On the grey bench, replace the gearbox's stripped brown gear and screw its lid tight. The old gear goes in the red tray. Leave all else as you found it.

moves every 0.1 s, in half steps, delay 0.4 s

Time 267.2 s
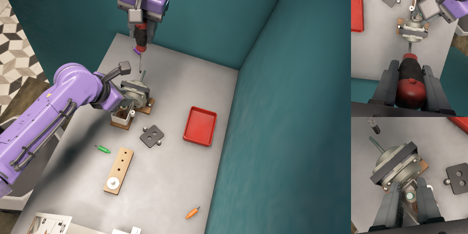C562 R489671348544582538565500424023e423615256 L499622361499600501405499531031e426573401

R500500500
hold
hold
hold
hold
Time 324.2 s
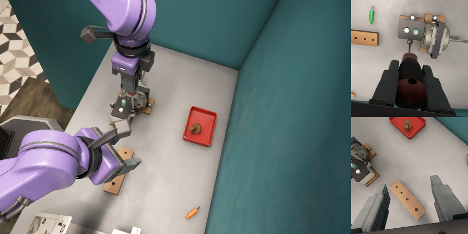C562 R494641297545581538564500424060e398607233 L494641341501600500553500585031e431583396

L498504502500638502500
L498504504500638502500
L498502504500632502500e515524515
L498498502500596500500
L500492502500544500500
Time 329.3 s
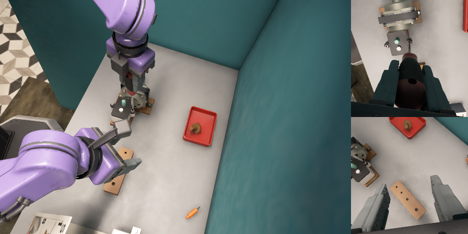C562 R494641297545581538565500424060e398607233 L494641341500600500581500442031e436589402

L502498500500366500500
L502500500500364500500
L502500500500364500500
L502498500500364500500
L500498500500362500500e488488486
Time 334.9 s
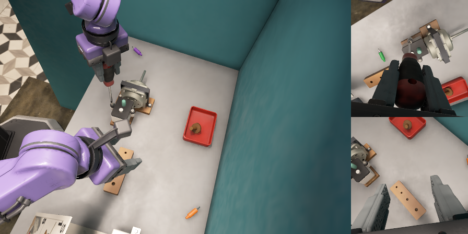C562 R494641297545581537565500424060e398607233 L479638345500600500569500572031e425569407

L500498502502374500500
L500498502500376500500e475488467
L500498502500376498500
L500500504500376498500e485494485
L498500504500374500500e494498494
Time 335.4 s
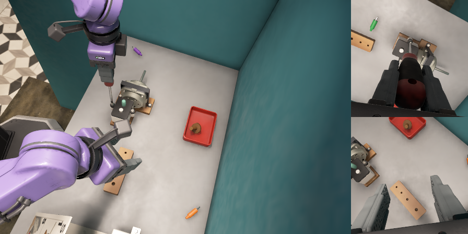C562 R494641297545581538565500424060e398607233 L480638346500600500493500600031e419566401

L498502502500382500500
L498508502500416500500e496498492
L500514500500464500500
L500514500500530500500
L500508500500584500500
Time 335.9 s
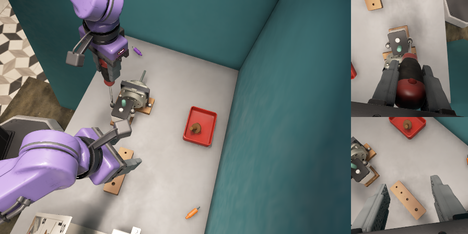C562 R494641297545581538565500424060e398607233 L479638346500600500412500547031e415564396

L500504500500618500500
L502504498500632502500e533516541
L502504498500634502500
L502504498500636502500
L500504500498636502500
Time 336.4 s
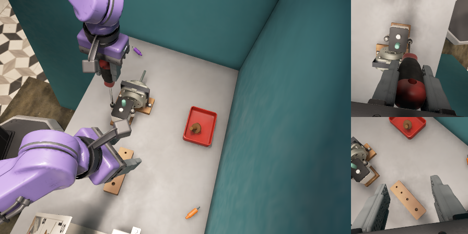C562 R494641297545581538565500424060e398607233 L479640346501600500412500548031e417564398

L498504500498636502500
L498504498500636502500
L498504498500636502500
L498504498500636502500
L498504500500636504500e533538533
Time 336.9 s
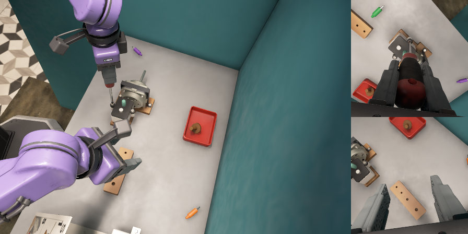C562 R494641297545581538565500424060e398607233 L480640345501600500491500600031e423568405

L498504502500636502500
L498504502500636502500
L498504502500636502500e531542527
L498504502500636502500
L498504502500636502500
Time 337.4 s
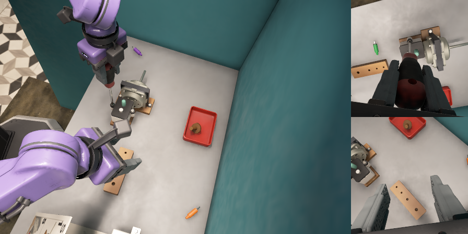C562 R494641297545581538565500424060e398607233 L479640345501600500578499563031e429574412

L498504504500628502500e525544519
L498504504500592502500
L500504502500550502500
hold
hold
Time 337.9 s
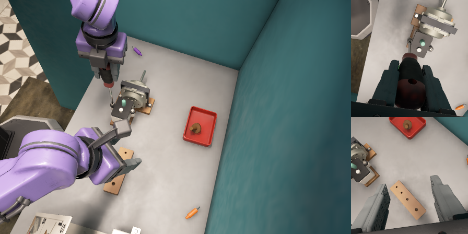C562 R494641297545581538565500424060e398607233 L479640345500600500595500469031e435582417

hold
L498498502
L500492502500494500500
L500492500500456500500
L500492500502412500500
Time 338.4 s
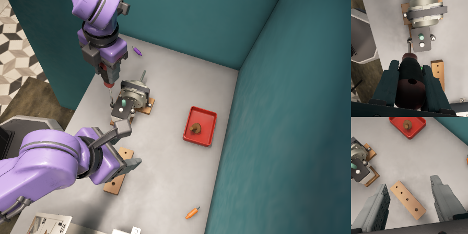C562 R494641297545581538565500424060e398607233 L479640345500600500581500442031e436584417

L500496498502378500500e477462481
L500498500502366500500
L502500500500364500500
L502500502500362500500e473464477
L502498500500362500500
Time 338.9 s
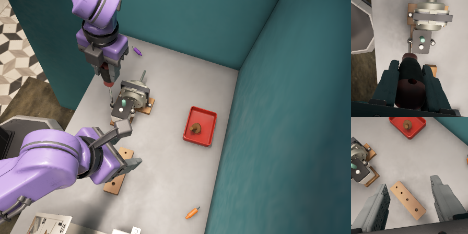C562 R494641297545581537565500424060e398607233 L479639345500600500598500478031e433580415

L502498500500362500500
L502498500500364500500e471468469
L502498502500364498500
L500498502502364500500
L500498504502364500500e469476467
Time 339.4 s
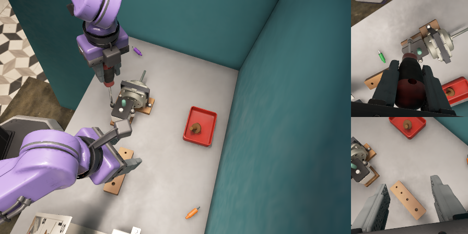C562 R494641297545581537565500424060e398607233 L479639345499600500570500572031e428572410

L500498504500364500500
L500498502500364498500
L500500502500362498500
L498500502500370500500e471488463
L500504502500408500500
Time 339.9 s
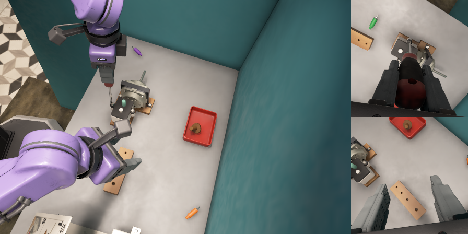C562 R494641297545581537565500424060e398607233 L480639346499600500476500597031e421566403

L500508502500460500500
L500508500500530500500
L500506500500586500500
L500504498500622500500e531514539
L500504498500636502500
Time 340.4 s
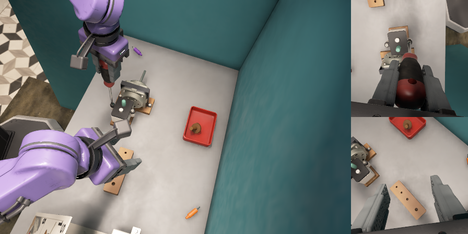C562 R494641297545581538565500424060e398607233 L480640346500600500414500551031e416564396

L500504498500638502500
L500504498498638504500
L498504500498638504500
L498504500500638502500e537532539
L498504500500638502500
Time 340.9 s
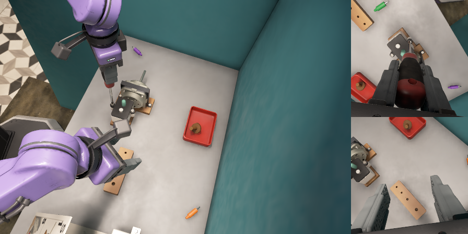C562 R494641297545581538565500424060e398607233 L480640345501600501475499597031e421566402

L498504500500638502500
L498504502500640504500
L498504502500640502500e533540531
L496504502500640502500
L498504502500638502500
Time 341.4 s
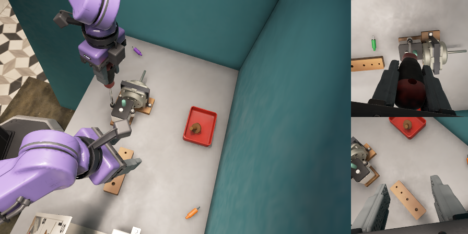C562 R494641297545581538564500424060e398607233 L479640345501600500569499572031e428572410

L498504502500638502500e529546523
L498502502500630502500
L498498504500594502500
L500492502500542502500
L500492502500472500500
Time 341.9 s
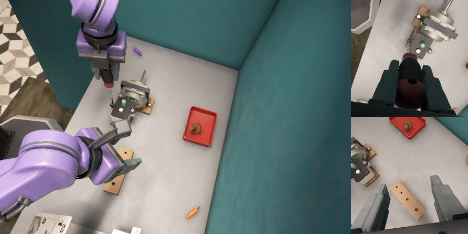C562 R494641297545581538565500424060e398607233 L479640345501600500598499479031e433580416

L500492500502416500500e486474487
L500496500502380500500e479466483
L500498498500366500500
L502500500500364500500
L502498500500362500500e473464475
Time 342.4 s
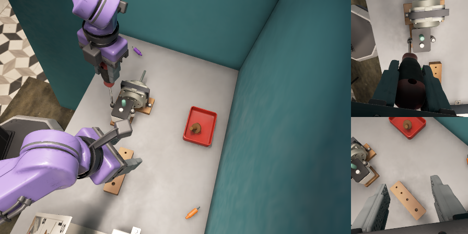C562 R494641297545581538565500424060e398607233 L479639345500600500592500460031e434581416

L502498502500362500500
L502498502500362500500
L502498502502364500500e471470469
L502498502502364500500
L500498502500364500500
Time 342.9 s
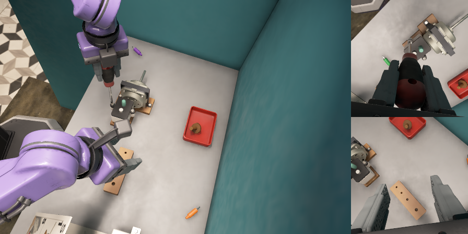C562 R494641297545581538565500424060e398607233 L479639345499600500583500556031e429574411

L502500502500364498500
L500500502500364498500e469478465
L500500502502362500500
L498498502500362500500
L500500502500370500500
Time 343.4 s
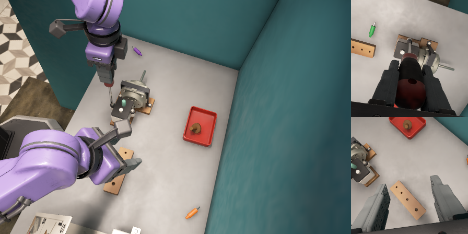C562 R494641297545581538565500424060e398607233 L480639346500600500497500600031e422567404

L500504502500408498500
L498510502500460500500
L500508500500530500500e512504514
L500506500500586500500e525510531
L500504498500622502500
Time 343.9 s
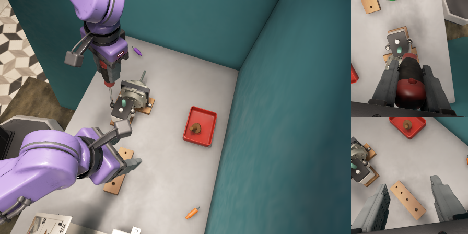C562 R494641297545581538565500424060e398607233 L480640346500600500417500555031e416564396

L500504498498636502500
L500504498498638502500
L500504498498640502500e538524543
L498504498500640502500
L498504498500640502500
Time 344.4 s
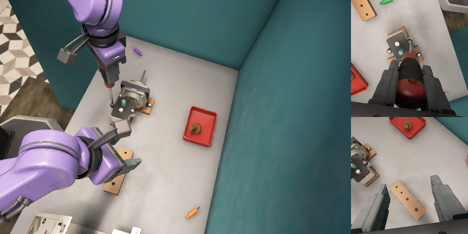C562 R494641297545581538565500424060e398607233 L480640346501600501456500590031e419566401

L498504500500640504500e535534537
L498504500500640504500
L498504502500640504500
L498504502500638502500e533542533
L498504502500638502500
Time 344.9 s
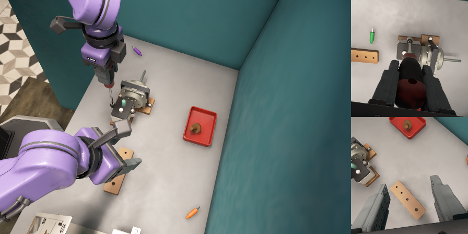C562 R494641297545581538565500424060e398607233 L479640345501600501553499585031e426570408

L498504502500640502500
L498504504500640502500e529546525
L498504504500632502500
L500504504500594502500
hold
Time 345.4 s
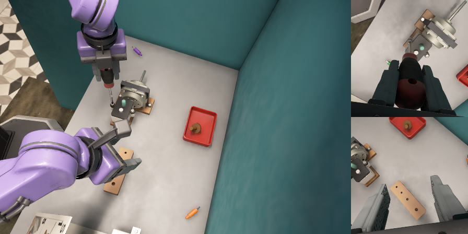C562 R494641297545581538564500424060e398607233 L479640345501600500600499500031e432578415

L500502502500518502500
hold
hold
L500498502
L500492502500494502500
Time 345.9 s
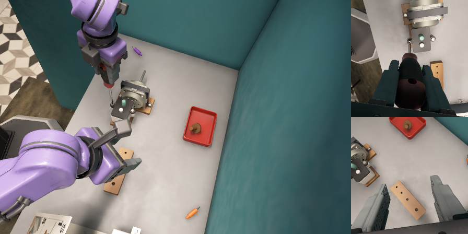C562 R494641297545581538565500424060e398607233 L479640345500600500582500442031e436584417

L500492500500456500500
L500492500500412500500e486472487
L500496498502378500500e477464483
L500498498500366500500
L502498500500364500500
L502498502500362500500e473464475
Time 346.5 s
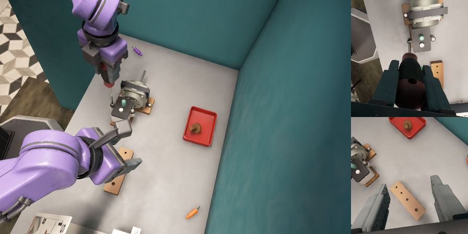C562 R494641297545581537565500424060e398607233 L479640345500600500588500453031e434581416

L502498502500362500500
L502500502500362500500
L502498502500364500500e471468469
L502498502500364500500
L500498502502364500500
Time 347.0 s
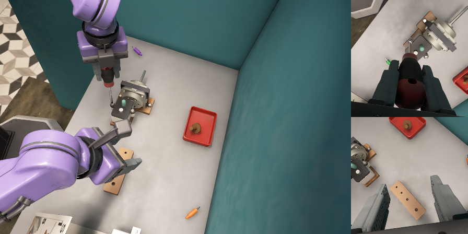C562 R494641297545581538565500424060e398607233 L479639345500600500588500547031e429573411

L500500502502364500500e471478465
L500500502502364500500
L500498502500364498500
L500498502500362498500
L500500502500370498500
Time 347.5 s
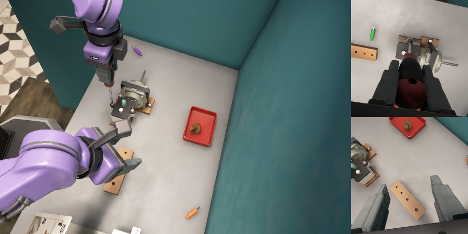C562 R494641297545581537565500424060e398607233 L480639346499600500507500600031e422567404

L498504502500408500500e483494477
L500510502500460500500
L500508500500530500500
L500506500500586500500
L500504498500622500500
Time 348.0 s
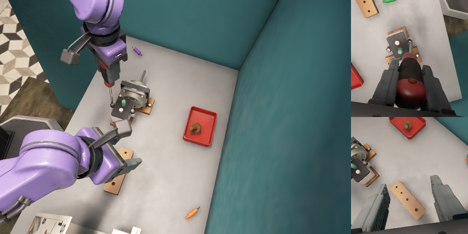C562 R494641297545581537565500424060e398607233 L480639346500600500420500560031e416564396

L500504498500636502500
L500504498500638502500e538524543
L500504500498640504500
L500504500498640504500
L498504500498640504500
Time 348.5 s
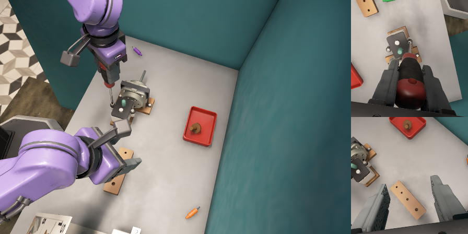C562 R494641297545581538565500424060e398607233 L479640346501600501447500585031e419565400

L498504500500640502500e535532537
L496504500500640502500
L498504500500640502500
L498504502500638502500e533540531
L498504502500640502500
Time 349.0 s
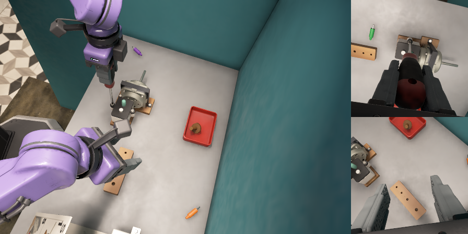C562 R494641297545581538565500424060e398607233 L480640345500600500544500590031e426571408

L498504502500640502500
L498504502500640502500e529546523
L498502502500632502500
L498498504500594502500
L500492502500544502500
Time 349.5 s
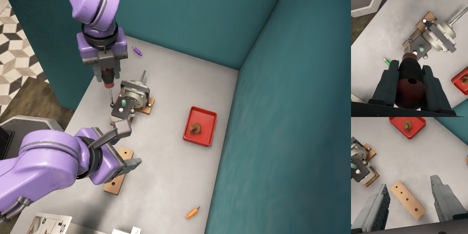C562 R494641297545581538565500424060e398607233 L479640345501600500599499510031e432578415

L500492502500472502500
L500492500500416500500e486474487
L500496500500380500500e481466483
L500498498500366500500
L502500500500364500500
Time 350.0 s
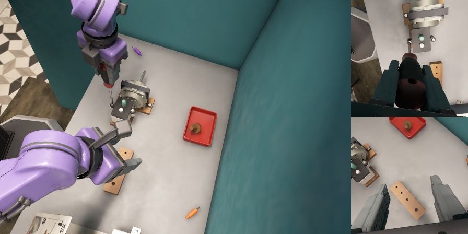C562 R494641297545581538565500424060e398607233 L479640345500600500583500444031e435583417

L502498500500362500500e473464473
L502498502502364500500
L502498502500362500500
L502498502502364500500e471470469
L502500502500364498500
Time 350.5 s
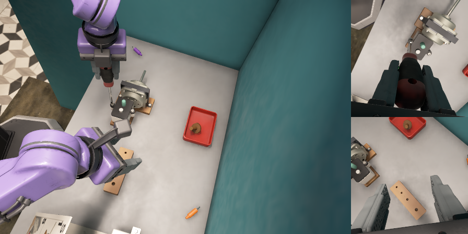C562 R494641297545581537565500424060e398607233 L479640345500600500596500528031e430575412

L500500502500364500500
L500500502500362500500
L500498502500362500500e471480463
L500498502502364500500
L500498502502364498500
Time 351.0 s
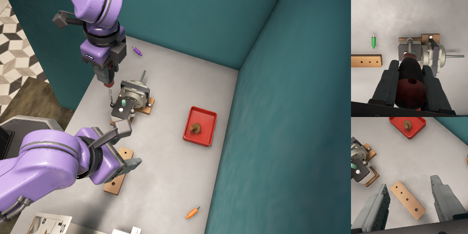C562 R494641297545581538565500424060e398607233 L480640345500600500527500596031e423568406

L500500504502370498500
L500504502500408498500
L498508502500460500500
L500508500500530500500e512506514
L500506500500586500500
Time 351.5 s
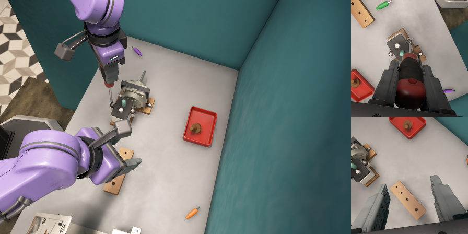C562 R494641297545581537565500424060e398607233 L480640346500600500432499574031e416564397

L500504500500622502500
L500504500498634502500
L500504498500638502500
L500504498500638502500e538526543
L498504498500640502500
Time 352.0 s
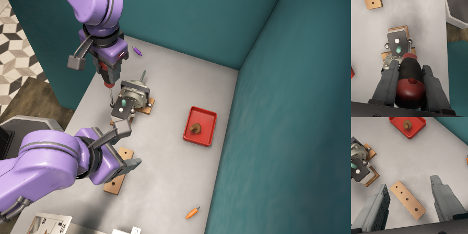C562 R494641297545581538565500424060e398607233 L479640346501600501425500567031e417564397

L500504500500640504500
L498504500500640504500
L498504500500640504500e535536535
L496504500500640502500
L496504502500640502500
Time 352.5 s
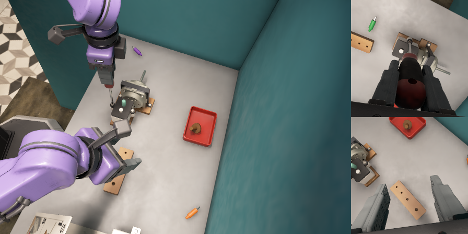C562 R494641297545581538565500424060e398607233 L479640345501600501525499597031e425569407

L498504502500638502500e531542531
L498504502500638504500
L498504502500638502500
L498504504500632502500e527544521
L498504504500594502500
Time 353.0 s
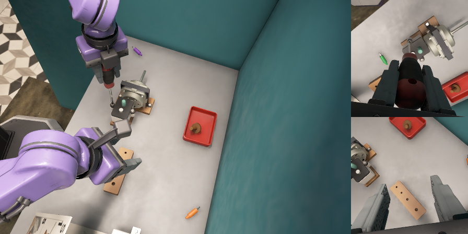C562 R494641297545581538565500424060e398607233 L479640345501600500596499529031e431576413

L500502502500552502500
hold
hold
hold
L500498502
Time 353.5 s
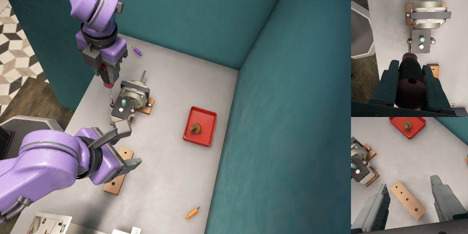C562 R494641297545581538565500424060e398607233 L479640345501600500584500445031e435583417

L500492502500492500500
L500492502500454500500
L500492500500412500500
L500496498500378500500e479464481
L500498498500366500500
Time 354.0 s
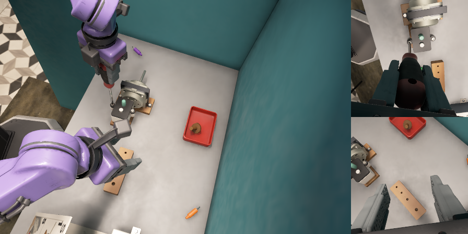C562 R494641297545581538565500424060e398607233 L479640345500600500582500442031e436584417

L502498500500364500500
L502500500500364500500e473464473
L502498502500362500500
L500498502500362500500
L502498502500362500500e471470469
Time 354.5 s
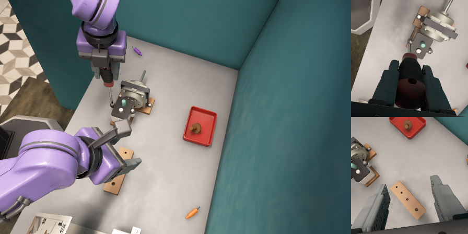C562 R494641297545581538565500424060e398607233 L479640345500600500598500519031e431576413

L502498502500364500500
L502500502500364500500
L500498502500364500500e471478465
L500498502502364500500
L500498502502364500500
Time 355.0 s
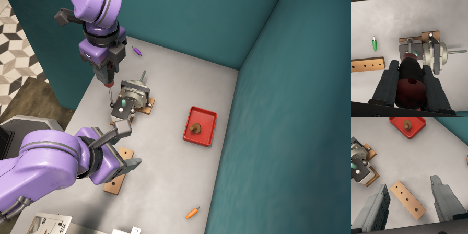C562 R494641297545581538565500424060e398607233 L479640345500600500536500593031e425569407

L500500502500364500500
L500500502500370498500
L498504502500408498500e481492477
L498508502500458500500
L500510502500530500500
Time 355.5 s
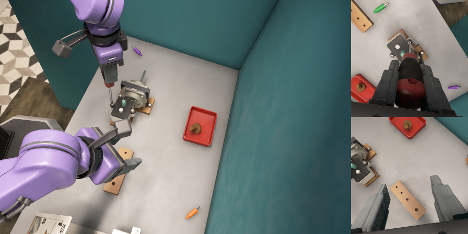C562 R494641297545581538565500424060e398607233 L480640346499600500440499580031e418565399

L500506500500586500500
L500504498500622500500
L500504498500636502500
L500504498500638502500e538522543
L500504498500638502500
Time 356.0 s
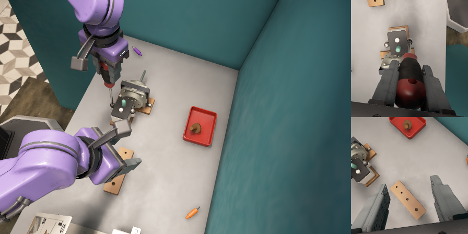C562 R494641297545581538565500424060e398607233 L479640346500600500425500566031e417565397

L500504500498640502500
L500504500498640504500
L498504500498640504500e537534539
L498504500500638502500
L496504500500640502500
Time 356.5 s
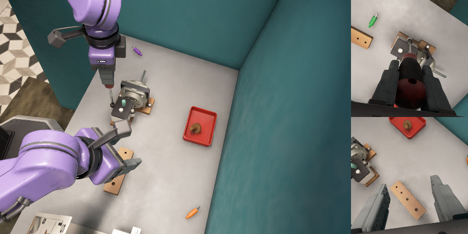C562 R494641297545581538565500424060e398607233 L479640345501600501515499599031e423568405

L496504500500640502500e533540531
L498504502500640502500
L498504502500638502500
L498504504500638502500e531546525
L498502502500632502500
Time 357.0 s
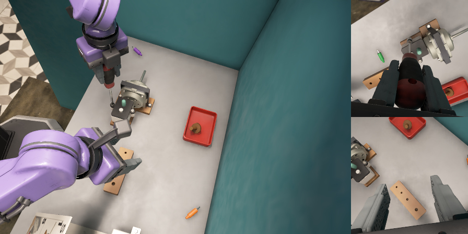C562 R494641297545581538565500424060e398607233 L479641345501600500592499539031e430574412

L500498502500594502500
L500492502500544502500
L500492502500472502500
L500492500500416500500e486474489
L500496500500380500500e479466483
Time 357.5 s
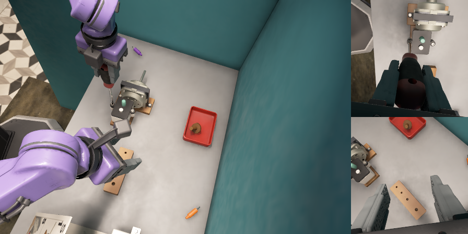C562 R494641297545581538565500424060e398607233 L479641345500600500585500448031e435583417

L500498498500366500500
L502500500500364500500
L502498500500362500500e473464473
L502498502502364500500
L502498502500364500500
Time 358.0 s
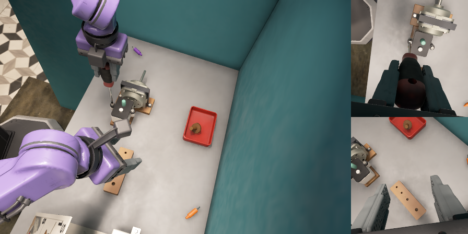C562 R494641297545581538565500424060e398607233 L479640345500600500600500498031e432578415

L502500502500364500500
L502498502500362498500e471472469
L500500502502362500500
L500498502502362500500
L500498502500364500500
